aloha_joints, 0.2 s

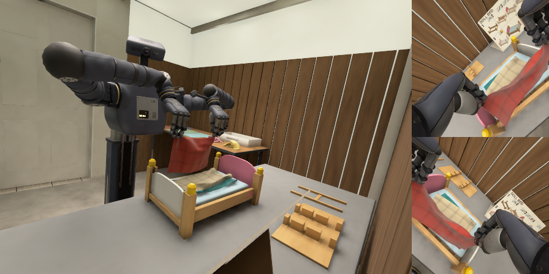R joints 104 35 -86 131 69 -92 91, 431 -63 273, 0 0 -100, 100 8 0, 0, tips 14 39 124, 20 52 126, 4 50 125, -13 47 122, -27 49 110. L joints 102 55 -86 132 72 -77 63, 452 141 273, 0 0 -100, -96 29 0, 0, tips 14 -45 122, 22 -50 126, 4 -48 124, -13 -47 122, -28 -49 110. Torso joints 668. Base. Camera 951 -546 390, -62 77 -16, 76 63 13
[1.783, 0.957, -1.508, 2.295, 1.254, -1.350, 1.094, 0.00, 0.014, -0.045, 0.122, 0.022, -0.050, 0.126, 0.004, -0.048, 0.124, -0.013, -0.047, 0.122, -0.028, -0.049, 0.110, 1.809, 0.606, -1.509, 2.280, 1.203, -1.604, 1.580, 0.00, 0.014, 0.039, 0.124, 0.020, 0.052, 0.126, 0.004, 0.050, 0.125, -0.013, 0.047, 0.122, -0.027, 0.049, 0.110, 0.668, 0.000, 0.000, 0.000]

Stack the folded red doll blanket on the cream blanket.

[1.746, 0.955, -1.537, 2.291, 1.210, -1.325, 1.100, 0.00, 0.017, -0.054, 0.119, 0.020, -0.040, 0.121, 0.005, -0.046, 0.123, -0.013, -0.047, 0.122, -0.027, -0.050, 0.109, 1.773, 0.606, -1.544, 2.275, 1.159, -1.580, 1.584, 0.00, 0.017, 0.054, 0.118, 0.020, 0.041, 0.122, 0.004, 0.047, 0.123, -0.013, 0.047, 0.122, -0.027, 0.049, 0.110, 0.669, 0.000, 0.000, 0.000]
